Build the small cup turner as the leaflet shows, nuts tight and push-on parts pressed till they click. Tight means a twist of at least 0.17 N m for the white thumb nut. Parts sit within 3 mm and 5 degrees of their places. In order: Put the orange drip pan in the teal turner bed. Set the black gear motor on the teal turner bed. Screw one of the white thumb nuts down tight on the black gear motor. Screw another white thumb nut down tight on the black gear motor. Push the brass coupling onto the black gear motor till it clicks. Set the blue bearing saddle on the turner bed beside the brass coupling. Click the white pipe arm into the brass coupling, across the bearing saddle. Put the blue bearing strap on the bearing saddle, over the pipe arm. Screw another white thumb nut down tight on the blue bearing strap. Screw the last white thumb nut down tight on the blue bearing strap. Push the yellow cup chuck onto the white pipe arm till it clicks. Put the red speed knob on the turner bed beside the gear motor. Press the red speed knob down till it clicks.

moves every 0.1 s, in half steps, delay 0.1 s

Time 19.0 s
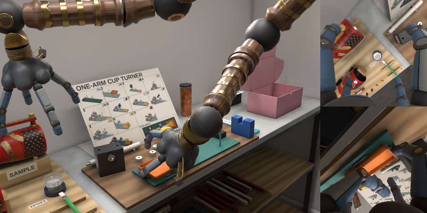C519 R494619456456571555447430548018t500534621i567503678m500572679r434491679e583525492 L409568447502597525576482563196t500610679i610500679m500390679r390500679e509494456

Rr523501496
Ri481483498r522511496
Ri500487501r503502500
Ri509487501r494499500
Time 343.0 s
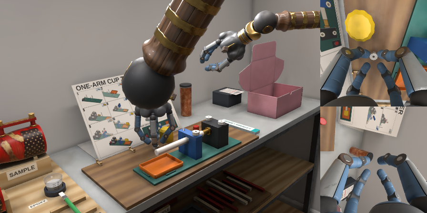C519 R547557557433557547501437578034t500473679i526500678m500527679r474500678e698510515 L489618497500600499600500499033t500527679i526500679m500474679r473500678e492536393

L500514498502500502500
L500506498
hold
L501498496
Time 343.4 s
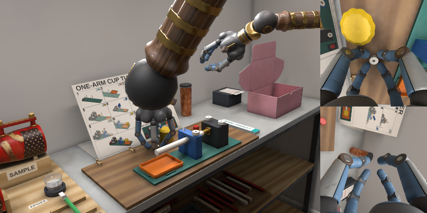C519 R547557557433557547501437578034t500473679i526500678m500527679r474500678e698510515 L488622497500600500600500499033t500527679i526500679m500474679r473500678e494537393

hold
Lt500498500i498500500m500502500r501500500
Lt500496500i495500500m500504500r504500500
Lt500496500m500505500
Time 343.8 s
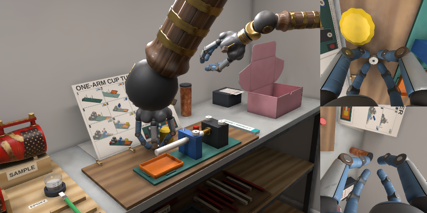C519 R547557557433557547501437578034t500473679i526500678m500527679r474500678e698510515 L489622497499600500600501499031t500525679i525500679m500475679r474500678e494537393

Lt500496500i496500500m500504500r504500500
Lt500499500i497500499m500503499r502500499
Lt500494497i490500495m500509495r509500496
Lt500490494i484500491m500515491r515500492
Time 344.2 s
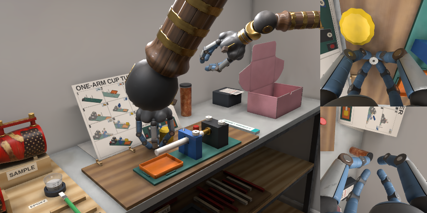C519 R547557557433557547501437578034t500473679i526500678m500527679r474500678e698510515 L489622497500600500600500499022t500521678i520500678m500480678r479500678e494537393

Lt500492496i488500494m500512494r512500494
Lt500492496i487500493m500513494r513500493
Lt500492496
Lt500491496i487500493m500513493r514499493
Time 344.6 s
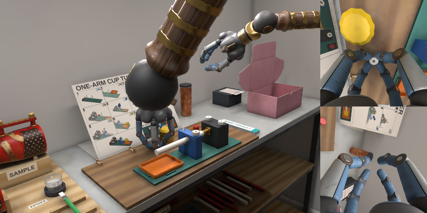C519 R547557557433557547501437578034t500473679i526500678m500527679r474500678e698510515 L489622497500600500600500499020t500520678i519500677m500481677r479501677e494537393

Li486500493
hold
hold
L500490498
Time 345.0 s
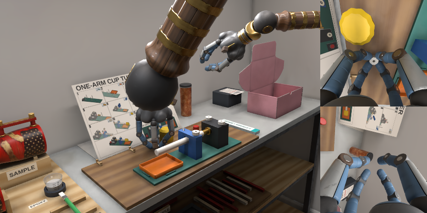C519 R547557557433557547501437578034t500473679i526500678m500527679r474500678e698510515 L489622497500600500600500499020t500520678i519500678m499481677r479501678e494537393

L501480496500498500500
L507458493500494500500i488501493m501512493e491496498
L516436490500488500500e494498491
L533420483500478500500e505506487
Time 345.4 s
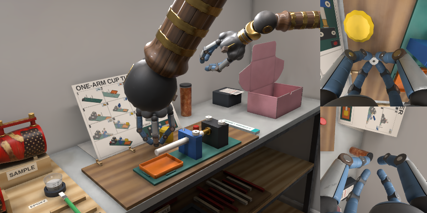C519 R547557557433557547501437578034t500473679i526500678m500527679r474500678e698510515 L490615496499600500600501502020t500520678i519500678m500481677r480501678e493537392

L552412475500472498500t500489494i484500492m501515492r517499491e517516484
L567414468500470498500t500487493i482500490m501518490r519499489e529522484
L576424462500468500500e538524484
L576448462498466500500t500488493
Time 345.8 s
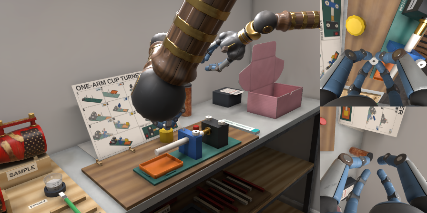C519 R547557557433557547501437578034t500473679i526500678m500527679r474500678e698510515 L504595490500600502597500525019t500519678i519500678m500481677r480500677e500542386

L566474466498468498500
L547496478498476498500
L524508487500484500500
L509508492500492500500
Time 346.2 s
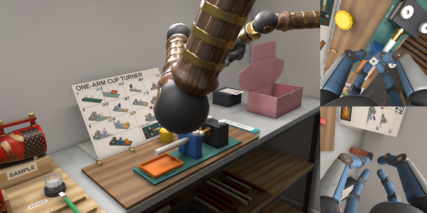C519 R547557557433557547501437578034t500473679i526500678m500527679r474500678e698510515 L514593485500600501590500543019t500519678i519500678m500481677r480500677e509547383

hold
Li481501489r519499489
hold
L502500498
L502504498
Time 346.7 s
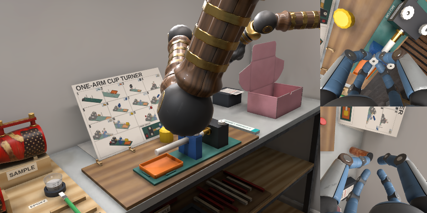C519 R547557557433557547501437578034t500473679i526500678m500527679r474500678e698510515 L514593485500600501590500544019t500519678i519500678m500481677r480500677e510548383

L503508495
L503506495502500498500
hold
hold
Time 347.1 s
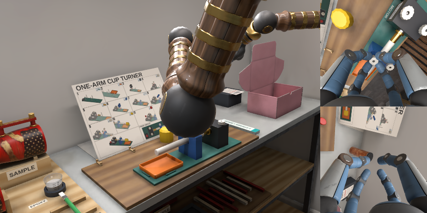C519 R547557557433557547501437578034t500473679i526500678m500527679r474500678e698510515 L515595485501600501590499544019t500519678i519500678m500481677r480500677e511548382

L500502498500500502500
L498506498
L499508496
L499508496e494498499
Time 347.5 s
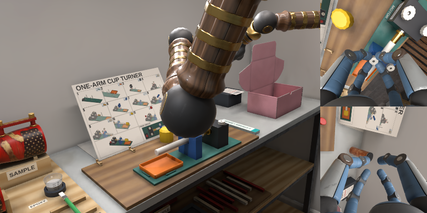C519 R547557557433557547501437578034t500473679i526500678m500527679r474500678e698510515 L515596485500600501590499544019t500519678i519500678m500481677r480500677e511548382

L499508496498500500500
L499506496498506500500
L499504496498546500500
L499500496500588500500e436472505
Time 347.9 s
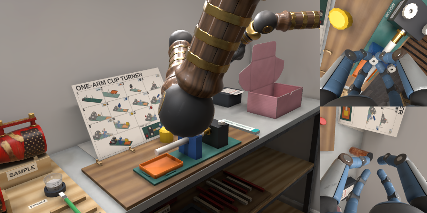C519 R547557557433557547501437578034t500473679i526500678m500527679r474500678e698510515 L515598485500600500595500531019t500519677i519500678m499481677r480500677e508547382

L499498496500606500500i482503489m502518490r519498489
L499500496500610500500e418454509
L500498498500610498500
L499498496500610498500e420444519
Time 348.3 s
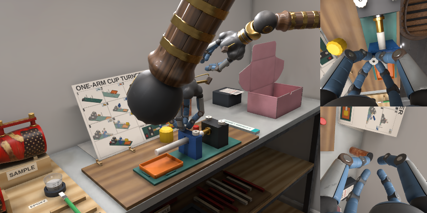C519 R547557557433557547501437578034t500473679i526500678m500527679r474500678e698510515 L515598485499600500588501452019t500519677i518500677m500481677r480500677e491538383

L500498498500610500500
L500498498500610500500
L500498498500610498500e434436528
L498498498500610498500
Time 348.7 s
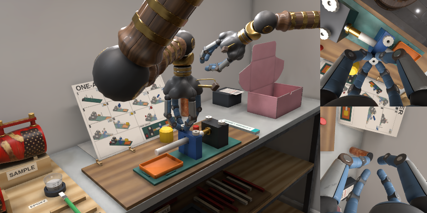C519 R547557557433557547501437578034t500473679i526500678m500527679r474500678e698510515 L515598485499600500524500403019t500519677i519500677m500481677r480500677e476525388

L500498498500608500500
L500498498500608500500e450432535
L500498498500610498500
L500498498500610498500
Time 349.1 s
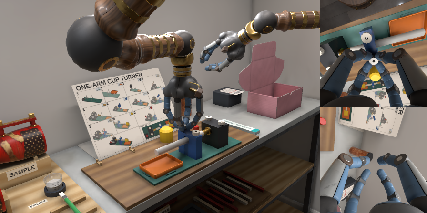C519 R547557557433557547501437578034t500473679i526500678m500527679r474500678e698510515 L515598485499600500453500411019t500519677i519500677m500481677r480500677e467515393

L500498498500610500500
L500498498500608500500e471434539
L500498498500606500500
L500498498500606500500
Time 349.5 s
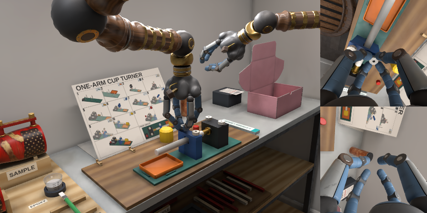C519 R547557557433557547501437578034t500473679i526500678m500527679r474500678e698510514 L515598485499600500403500474019t500519677i519500677m500481677r480500677e460501400

L500498498500604500500
L500498498500604498500e487442537
L500498498500604498500
L500498498500604500500
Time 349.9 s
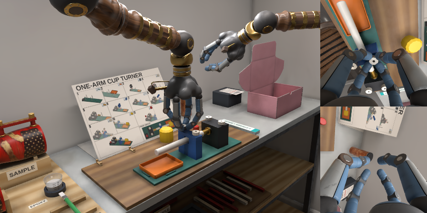C519 R547557557433557547501437578034t500473679i526500678m500527679r474500678e698510514 L515598485500600500419500559019t500519677i519500677m500481677r480500677e456485410

L500498498500604500500
L500498498500604500500e499450535
L500498498500602500500
L500498498500602500500
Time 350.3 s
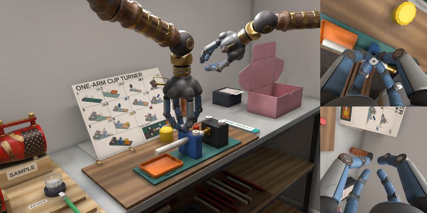C519 R547557557433557547501437578034t500473679i526500678m500527679r474500678e698510515 L515598485499600500475500597019t500519677i519500677m500481677r480500677e456477415

L500498498500600500500
L500498498500600500500e509458533
L500498498500586498500
L500498498500548498500
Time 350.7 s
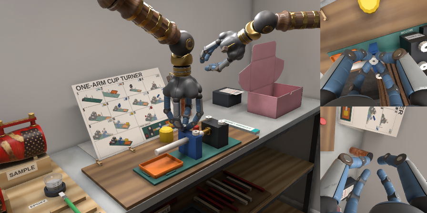C519 R547557557433557547501437578034t500473679i526500678m500527679r474500678e698510515 L515598485499600500548500588019t500519677i519500677m500481677r480500677e457467422

L499498496500516500500
hold
Lt500491495i486501493m502514493r515498492
L502498498500496500500t500495497i492501496m501507496r509499495
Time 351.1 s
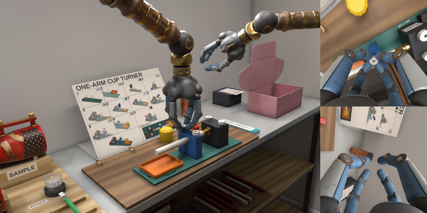C519 R547557557433557547501437578034t500473679i526500678m500527679r474500678e698510514 L515598485500600500560500580019t500519677i519500677m500481677r480500677e457465424

L500500498500494500500t500499499i498500499m500502499r502500499
L500502498500480500500t500501500i500500499m499500500r499500500
L500502498500444500500t500501500i501500500m500499500r499500500
L500502498502412500500t500502500i502500500m500499500r499500500e495538477
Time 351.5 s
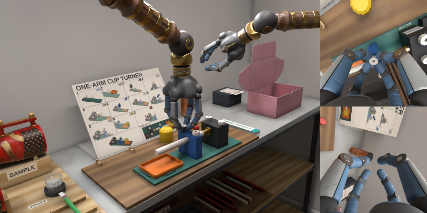C519 R547557557433557547501437578034t500473679i526500678m500527679r474500678e698510514 L515598485500600500549500587022t500521678i520500678m500479678r478499678e457466423

L499502496502400500500t500502500i502500500m500498500r498501500
L501500496500400500500t500502500i502500500m500498499r498501499
L502500498500400500500e501546473
L502500498500400500500t500502500i503500500m500498500r499500500
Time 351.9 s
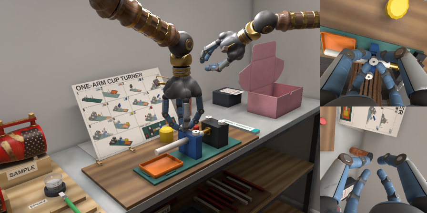C519 R547557557433557547501437578034t500473679i526500678m500527679r474500678e698510515 L515598485500600500468500595027t500523678i522500678m500477677r476500677e456477415

L500498498500398500500t500502501i503500501m500498501r498500501
L500498498500396502500t500502501i503500501m500498501r498500502e504548471
L499500496500394502500t500502501m500498501
L501500496500394500500r499500501
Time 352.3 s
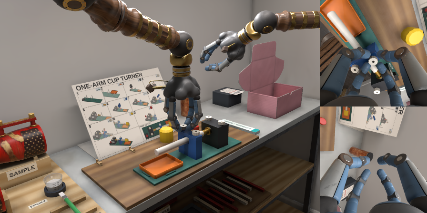C519 R547557557433557547501437578034t500473679i526500678m500527679r474500678e698510515 L514598485500600500410500544031t500526679i525500679m500475678r474500679e456488408

L502500498502396500500e514554469
L502500498500396502500
L500498498500394500500
L500500498500394500500
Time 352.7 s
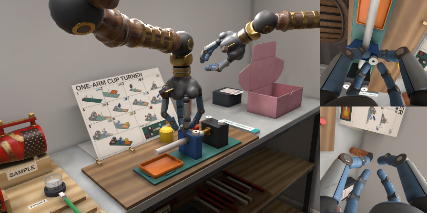C519 R547557557433557547501437578034t500473679i526500678m500527679r474500678e698510515 L515598485500600500403500476033t500526679i526500679m500474679r474500679e459497402

L499500496500396502500e527558472
L501500496500396502500
L502498498500396500500
L502498498500394500500e541558473
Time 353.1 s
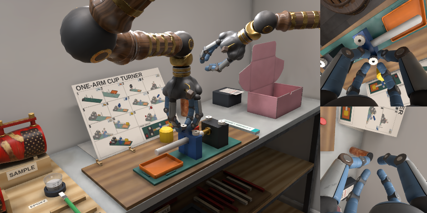C519 R547557557433557547501437578034t500473679i526500678m500527679r474500678e698510515 L515598485500600500458500409033t500526679i526500679m500474679r474500679e467514393

L500500498500394502500
L500500498500396502500
L499500496502396502500e554558476
L502500498502396502500
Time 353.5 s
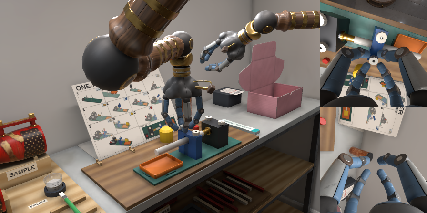C519 R547557557433557547501437578034t500473679i526500678m500527679r474500678e698510515 L514598485500600500536500407033t500526679i526500679m500474679r474500679e478527387

L502500498500394500500e562554485
L502500498500394500500
L500498498500396502500
L502498498500396502500e570544494
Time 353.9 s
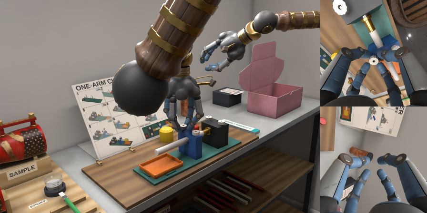C519 R547557557433558547501437578034t500473679i526500678m500527679r474500678e698510515 L514598485501600500592499461033t500526679i526500679m500474679r474500679e493539383

L502500498500396502500
L500500498500396502500e569536500
L500500498500396502500
L500498498500400502500e560524504
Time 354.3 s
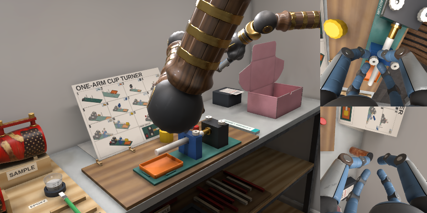C519 R547557557433557547501437578034t500473679i526500678m500527679r474500678e698510515 L514598485501600500596500529033t500526679i526500679m500474679r474500679e505546383

L502498498500436502500
L499498496500476502500
hold
hold
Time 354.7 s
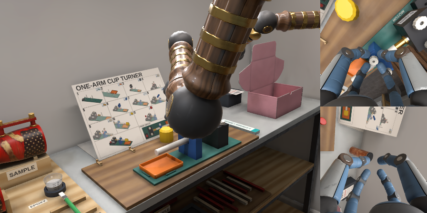C519 R547557557433557547501437578034t500473679i526500678m500527679r474500678e698510515 L514598485500600499577500564033t500526679i526500679m500474679r474500679e514549383

L502498498502506500500t500498500i498500500m500502500r502500500
L502498498500512500500t500495500i496500500m500504500r505500500
L502498498500516500500t500495500i495500500m500505500r505500500
L500500498500526500500t500499499i498500499m500502499r503500499
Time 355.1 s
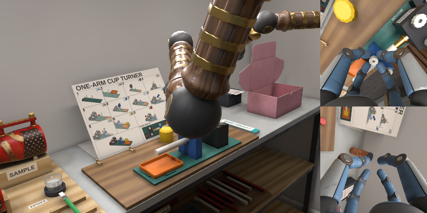C519 R547557557433557547501437578034t500473679i526500678m500527679r474500678e698510515 L515598485500600500581500559027t500523679i523500679m500476679r477500679e514549383

L500500498500556500500t500494497i491500496m500509496r510500495e459484500
L500498498500586500500t500489495i485500492m500516492r516500491e435472501
L500498498500600500500t500486493i480500489m500522488r522499488
L500498498500604500500m501520489e424462506
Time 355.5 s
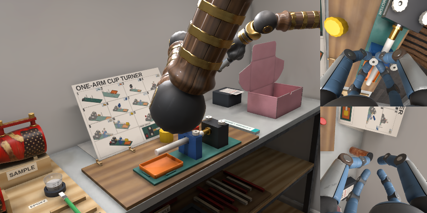C519 R547557557433557547501437578034t500473679i526500678m500527679r474500678e698510515 L515598485499600500599501515019t500519677i519500677m499480678r480502678e506546383

L500496498502606498500
L498496498500604498500e421450512
L498496498500604498500m502519489
L498496498500604498500r520497488e429442521
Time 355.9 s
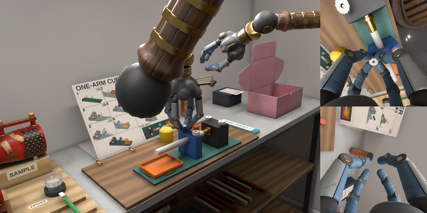C519 R547557557433557547501437578034t500473679i526500678m500527679r474500678e698510515 L515598485499600500580501440018t500519677i518500677m499481677r480502678e490537384

L500496498500604498500
L500496498500604500500i483500491m501518490r519497489e436438526
L500496498502604500500
L500496500500604498500
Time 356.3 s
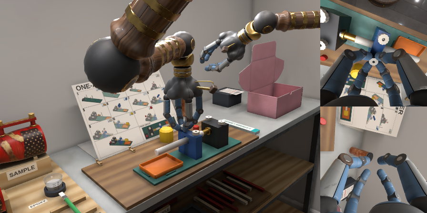C519 R547557557433557547501437578034t500473679i526500678m500527679r474500678e698510515 L515598485499600500514500401019t500519677i519500677m500481677r481501678e476525388

L500496500500604498500e452434534
L500496500500604498500
L500496500500604500500t500489494i484501491m502517491r518497490
L500496500500604500500t500490494
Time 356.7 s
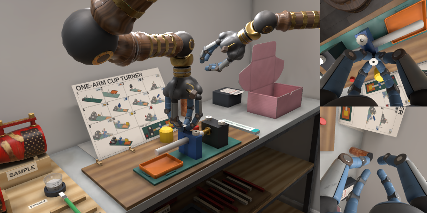C519 R547557557433557547501437578034t500473679i526500678m500527679r474500678e698510515 L515598485500600500440499420019t500519677i519500677m500481678r481501678e465511394

L500496500500604498500m501516491e471436537
L500496500500604498500r517497491
L500496500500604500500
L502496498502604500500
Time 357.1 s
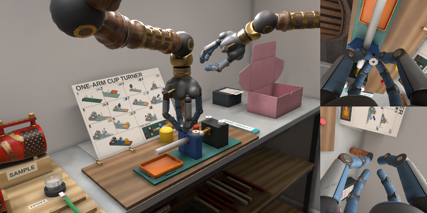C519 R547557557433557547501437578034t500473679i526500678m500527679r474500678e698510515 L515598485499600500400499496019t500519677i519501678m500480678r481501678e458495404

L502496498502604500500t500489494i483500490m500517490r518498490e487442537
L502496498500604500500
L502496500500604500500
L502496500500604498500
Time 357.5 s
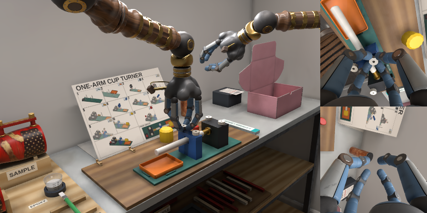C519 R547557557433557547501437578034t500473679i526500678m500527679r474500678e698510514 L515598485499600500427499568019t500519677i519501678m500481678r481501678e456483411

L502496498500604500500e499450537
L500496498500604500500
L500496498500602500500
L500496498500598500500
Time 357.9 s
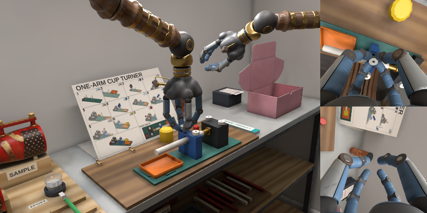C519 R547557557433557547501437578034t500473679i526500678m500527679r474500678e698510515 L515598485500600500487500599019t500519677i519500677m500480678r481501678e456475417

L502496498500598500500e509458535
L500496498500596500500t500490495m501516491r517497491
L500496498500566500500
L500496498500526500500
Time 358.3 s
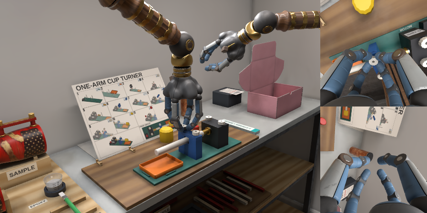C519 R547557557433557547501437578034t500473679i526500678m500527679r474500678e698510515 L515598485499600500554500584019t500518677i519500677m500480678r481501678e457466423

Lt500492495i486500492m501514492r515498491
Lt500495497i491500495m501510495r510498494
Lm501509495
Li490501495m501510495r511498494
Lt500494497i489500494m501512494r512498494
L499494496i488500494
hold
Lt500493496
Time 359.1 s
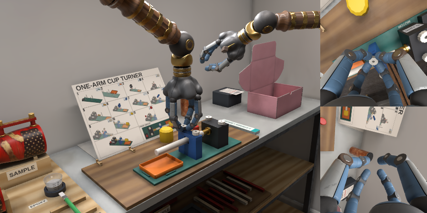C519 R547557557433557547501437578034t500473679i526500678m500527679r474500678e698510515 L515598485499600500559500581020t500519677i519500678m500480678r480501678e458465424

hold
Li489500494m501511494
L500496498500498500500t500496498i494500496m500507496r507499496
L499496496500494500500t500499500i499500500m500501500r501500500
L497496496500476500500t500501500i501500500m500499500r499500500
L497496496500442500500t500502500i501500500m500499500r499500500e494520483
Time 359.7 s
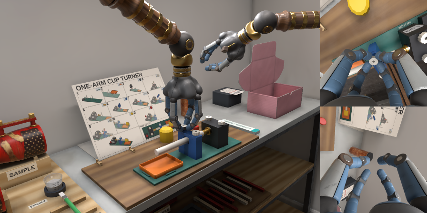C519 R547557557433557547501437578034t500473679i526500678m500527679r474500678e698510515 L515598485500600500552500586022t500520678i520501678m500479679r478501679e457466423

L499498496502412500500t500502499i502500499m500498499r498500499
L499498496502400500500t500502499i503500499m500498499r498500499e494542471
L499500496500400500500t500502500i503500500m500497500r498500499
L500500498500400500500t500502501i503500501r497500501
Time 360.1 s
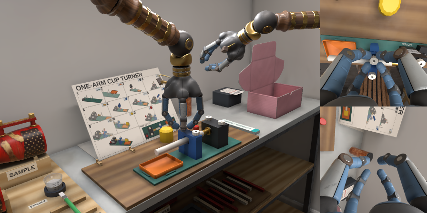C519 R547557557433557547501437578034t500473679i526500678m500527679r474500678e698510514 L514598485500600500493500600026t500522677i522501677m500477678r476500678e456472418

L502500498500400500500t500502501r498500501e501544473
L502498498500400500500t500502501i502499501m500499501
L502498498500400502500t500502501i502499501m500499501
L501500496500398502500
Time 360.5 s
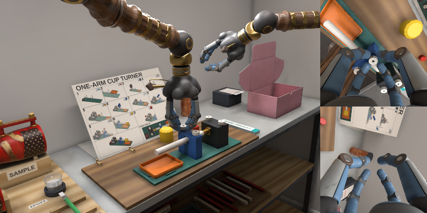C519 R547557557433557547501437578034t500473679i526500678m500527679r474500678e698510515 L514598485500600500420500560031t500525679i525500678m500474679r474501679e456484410

L499500496502396500500t500501500m500499500e510552469
L500500498502396500500t500501500i501500500
L502500498500396500500r499499500
L499500496500394500500
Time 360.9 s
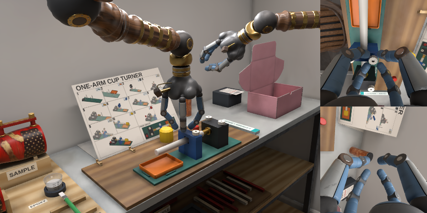C519 R547557557433557547501437578034t500473679i526500678m500527679r474500678e698510515 L514598485500600500401500486033t500526679i526500679m500474679r474500679e458496402

L500498498500394500500r499500500e523556471
L502498498500396500500
L502500498500396502500
L500500498500394502500
